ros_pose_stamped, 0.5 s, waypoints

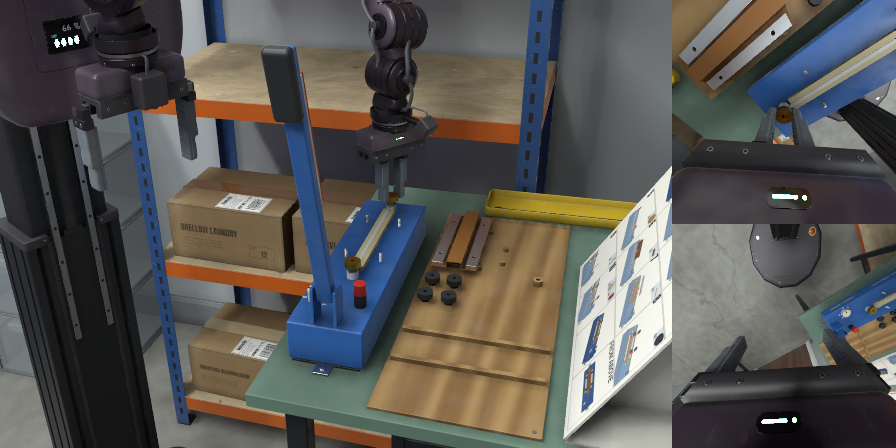R 267 -32 325, 0 0 -100, 0 100 0, 110. L 201 460 95, 0 0 -100, -20 -98 0, 22. Base. Camera 1037 -448 676, -65 60 -46, 69 72 -3
right_pose: {position: {x: 0.2673, y: -0.0324, z: 0.3247}, orientation: {x: 0.000, y: -1.000, z: 0.002, w: 0.001}}
right_gripper: {position: 0.1100}
left_pose: {position: {x: 0.2005, y: 0.4598, z: 0.0952}, orientation: {x: -0.995, y: 0.100, z: 0.000, w: 0.000}}
left_gripper: {position: 0.0223}
base: {forward: 0.0000, left: 0.0000, turn_left: 0.000}

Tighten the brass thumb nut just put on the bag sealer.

right_pose: {position: {x: 0.2675, y: -0.0323, z: 0.3247}, orientation: {x: 0.000, y: -1.000, z: 0.002, w: 0.002}}
left_pose: {position: {x: 0.2008, y: 0.4600, z: 0.0943}, orientation: {x: -0.821, y: 0.571, z: 0.000, w: -0.001}}
left_gripper: {position: 0.0333}
base: {forward: 0.0000, left: -0.0001, turn_left: 0.000}
